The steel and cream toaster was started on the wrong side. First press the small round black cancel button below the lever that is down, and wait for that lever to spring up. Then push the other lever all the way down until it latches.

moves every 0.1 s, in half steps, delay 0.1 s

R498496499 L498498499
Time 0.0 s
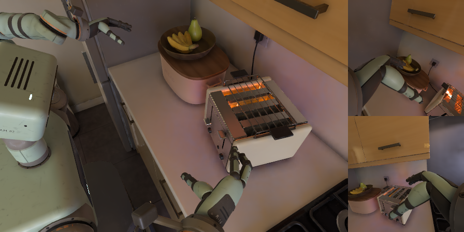C549 R513588298487549586591471530081t513490603i518589604m503590605e494632207 L457589416589546492492497400081t513510603i518411604m503411605e349585418

Lt506497501i500497499m500499500
Lt531478501i501492497m500492499
L496496500t549452489i503479488m500481496
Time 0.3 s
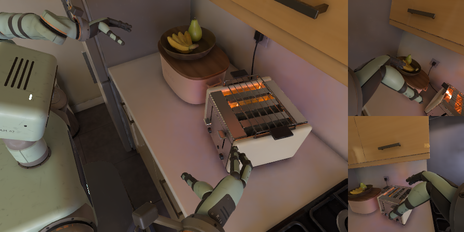C549 R513588298487549586591471530081t513490603i518589604m503590605e494632207 L458589416589546492492497400081t516509604i518410604m503410605e349585418

Lt544430472i504473481m500470487
Lt512423460i504476481m500471483
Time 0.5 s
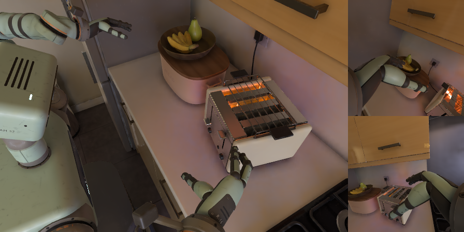C549 R513588298487549586591471530081t513490603i518589604m503590605e494632207 L457589416589546492492497400072t551483601i519398598m503398603e348585418

Lt488442467i502486486m500483489
Lt483470483i501497497m500492493
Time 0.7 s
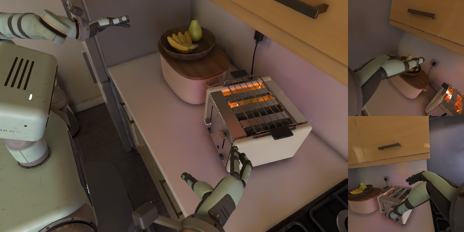C549 R513588298487549586591471530081t513490603i518589604m503590605e494632207 L457589416589546492492497400040t567434573i522383585m503378592e348585418

Lt489491497i501500500
Lt496503507i501507507m500523514
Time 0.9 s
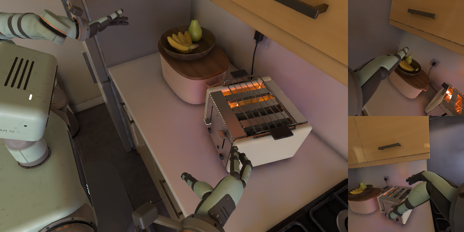C549 R513588298487549586591471530081t513490603i518589604m503590605e494632207 L457589416589546492492497400026t553416564i522382584m503375589e348585418

Lt491509512i502516513m501570511
Lt484514513i501523516m501589478
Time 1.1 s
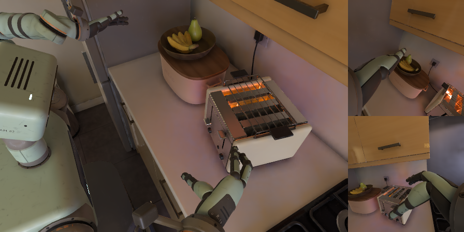C549 R513588298487549586591471530081t513490603i518589604m503590605e494632207 L457589416589546492492497400020t551418568i523385587m503386597e348585418

Lt479515509i501518511m501568454
Lt485510504i500511505
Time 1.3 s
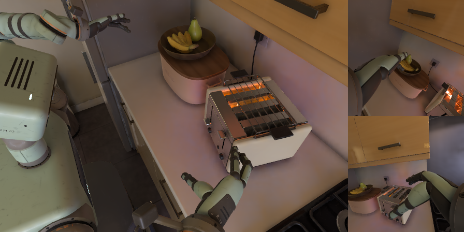C549 R513588298487549586591471530081t513490603i518589604m503590605e494632207 L457589416589546492492497400000t540426577i524399598m504455590e348585418

Lt491506501i500506502
Lt497502501i500503501
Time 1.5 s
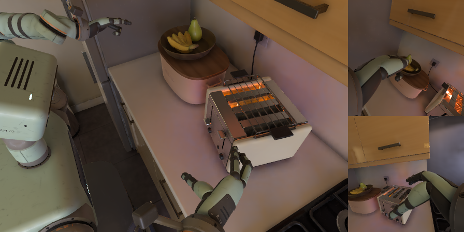C549 R513588298487549586591471530081t513490603i518589604m503590605e494632207 L457589416589546492492497400000t530432579i524406601m504467560e348585418

Lt499502501m500499495
L503500497501504503500t501502500
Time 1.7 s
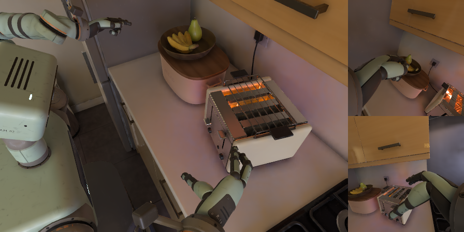C549 R513588298487549586591471530081t513490603i518589604m503590605e494632207 L457589416589546492492497400000t528433579i524408602m504467558e348585418

L512504496502512507500t500501500
L524512494499520513500
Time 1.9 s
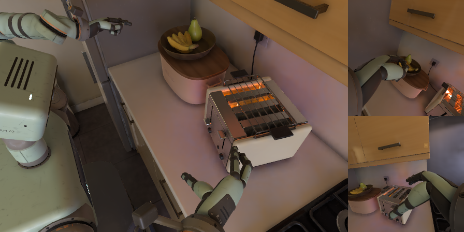C549 R513588298487549586591471530081t513490603i518589604m503590605e494632207 L458589415588547490490498401000t528434580i524408602m504466555e350586420

R497498501 L533518492500528515500t499500500
R497498501 L539524489502530516500
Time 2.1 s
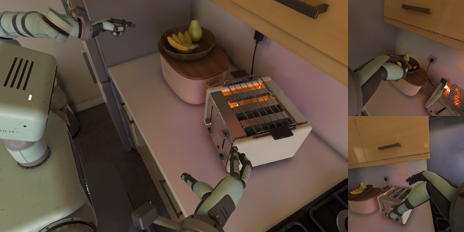C549 R512588298487549586591471530081t513490603i518589604m503590605e494632207 L461591414584552482481497402000t528434580i524408602m504466554e354587425

L540530486502532516500
L541536482503532514500
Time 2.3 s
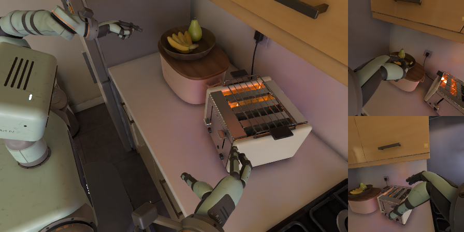C549 R513588299487549586591471530081t513490603i518589604m503590605e494632207 L466595413577557473470496405000t528434579i524408602m504466554e361590431

L543542478506532513500
L547550473506534511500
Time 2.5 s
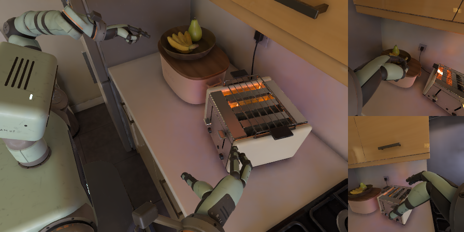C549 R513588299487549586591471530081t513490603i518589604m503590605e494632207 L471600411570562465459495409000t528434579i524408602m504466554e369596438

L548558470509534510500
L550564466510532506500
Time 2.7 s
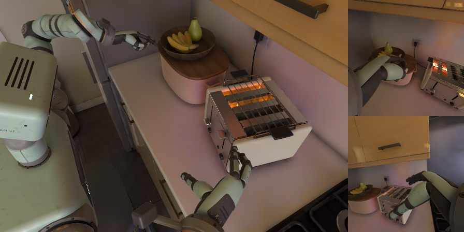C549 R513588299487549586591471530081t513490603i518589604m503590605e494632207 L476606407562566458447496415000t528434579i524408602m504466554e378603444

L549572463512530503500
L545576462515528500500
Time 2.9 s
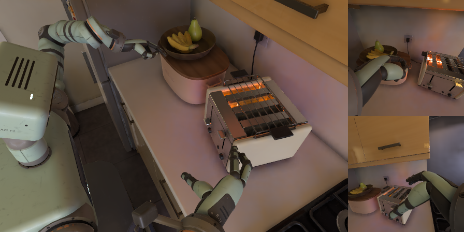C549 R513588299487549586591471530081t513490603i518589604m503590605e494632207 L482614403555569454437498422000t528434579i524408602m504466554e387610447

L543578461516524498500
L541582462519520497500
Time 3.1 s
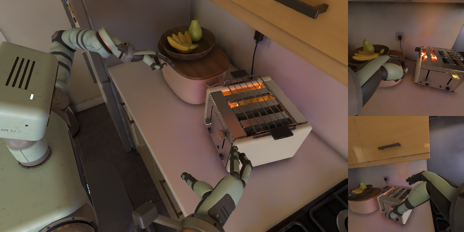C549 R513588298487549586591471530081t513490603i518589604m503590605e494632207 L487623399550572452429503429000t528434579i524408602m504466554e394617448

L537584465519518495500
L533584466523514492500
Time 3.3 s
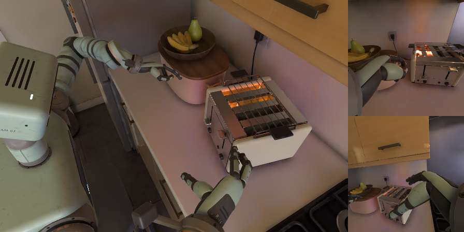C549 R513588298487549586591471530081t513490603i518589604m503590605e494632207 L491633395548575454424508435000t528434579i524408602m504466554e401625448

L528586466526510489500
L524586471528506488500
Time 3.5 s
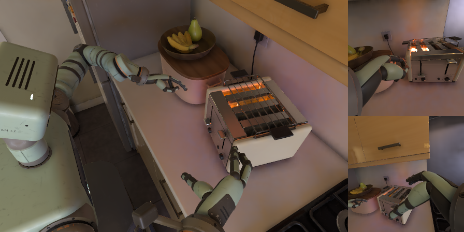C549 R513588298487549586591471530081t513490603i518589604m503590605e494632207 L495643392548577458422517440000t528434579i524408602m504466554e406635447

L520586476531504486500
L516580481533500487500
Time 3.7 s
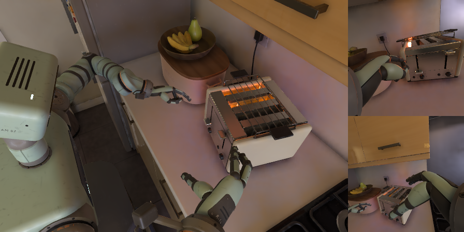C549 R513588298487549586591471530081t513490603i518589604m503590605e494632207 L498653389551579466421527444000t528434579i524408602m504466554e409644444

L511572487534496485500
L506564491532492485500
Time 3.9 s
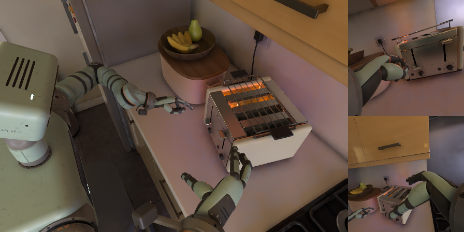C549 R513588298487549586591471530081t513490603i518589604m503590605e494632207 L500662387555580476423537448000t528434579i524408602m504466554e411653441

L501558496531490486500e503558471
L498550499531490486500e501546475
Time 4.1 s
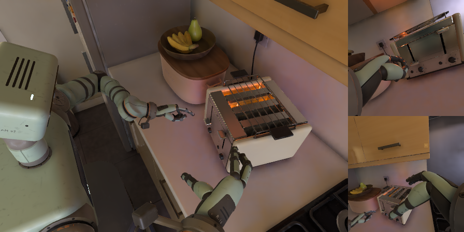C549 R513588298487549586591471530081t513490603i518589604m503590605e494632207 L501669386560579488427547451000t528434579i524408602m504466554e411660437

L497542503528488488500e499540476
L496532505523488490500
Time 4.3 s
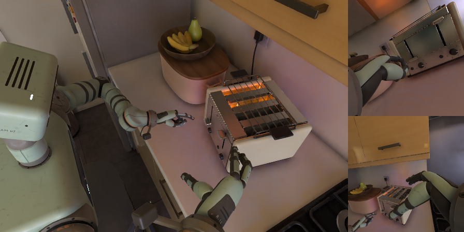C549 R513588298487549586591471530081t513490603i518589604m503590605e494632207 L501675387564577499431557454000t528434579i524408602m504466554e411664435

L494520504518492492500
L494512504510496495500
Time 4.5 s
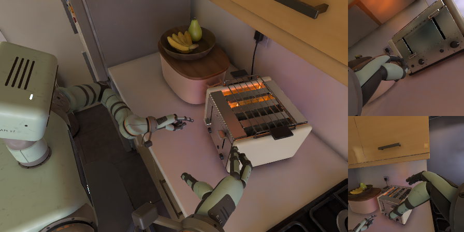C549 R513588298487549586591471530081t513490603i518589604m503590605e494632206 L501678388566574508435563456000t528434579i524408602m504466554e411667433

hold
hold
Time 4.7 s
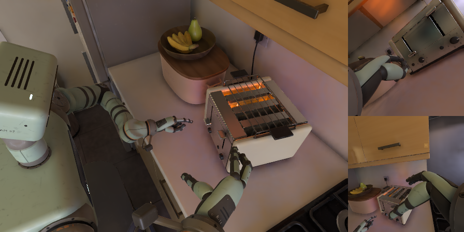C549 R513588298487549586591471530081t513490603i518589604m503590605e494632206 L501679388567573511436565458000t528434579i524408602m504466554e410668433

hold
hold
hold
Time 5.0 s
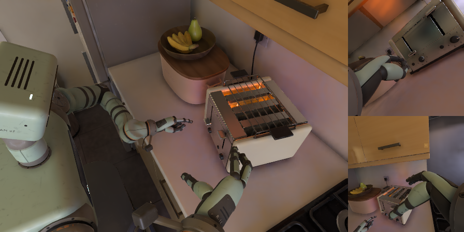C549 R513588298487549586591471530081t513490603i518589604m503590605e494632206 L501679388567573511436565458000t528434579i524408602m504466554e410668433

L497494501
L496492500
hold
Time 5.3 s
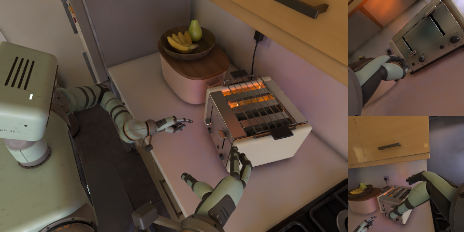C549 R513588298487549586591471530081t513490603i518589604m503590605e494632206 L501679388567573511436565458000t528434579i524408602m504466554e410667433

L497498501
hold
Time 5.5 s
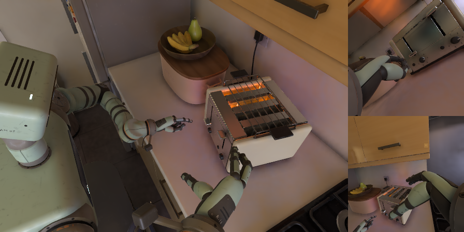C549 R513588298487549586591471530081t513490603i518589604m503590605e494632206 L500678388567573511436565458000t528434579i524408602m504466554e410667433

L500500500
L515514506
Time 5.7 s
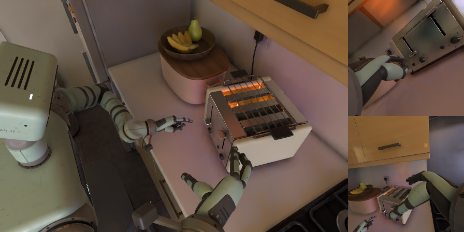C549 R513588298487549586591471530081t513490603i518589604m503590605e494632206 L501679388567573511436565458000t528434579i524408602m504466554e410667433

L532530511
L546532514500498500500e528498494
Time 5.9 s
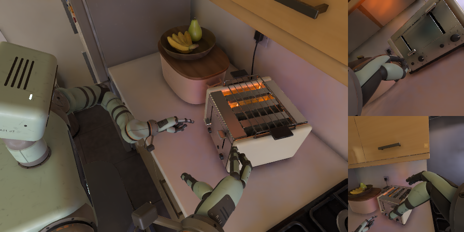C549 R512588298487549586591471530081t513490603i518589604m503590605e494632206 L504682389567573511436565458000t528434579i524408602m504466554e412668432

L552528516e534494494
L546516514
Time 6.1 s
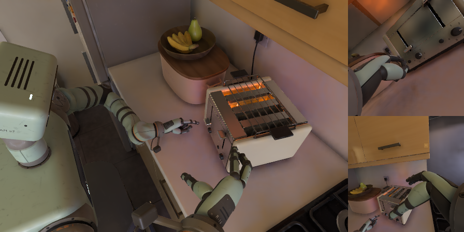C549 R513588298487549586591471530081t513490603i518589604m503590605e494632207 L511686391567573512437565457000t528434579i524408602m504466554e416667431

L535504509
L521498506
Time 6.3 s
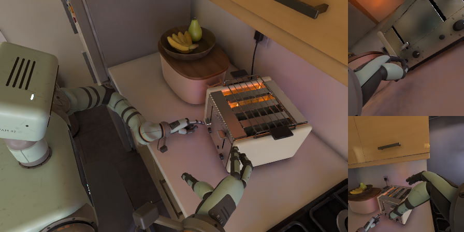C549 R513588298487549586591471530081t513490603i518589604m503590605e494632207 L515687392567573512437564457000t528434579i524408602m504466554e418667431

L513496505
hold
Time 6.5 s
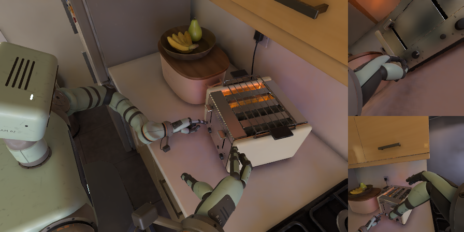C549 R512588298487549586591471530081t513490603i518589604m503590605e494632207 L516686393567573512437565457000t528434579i523411603m504466554e419667430

hold
hold
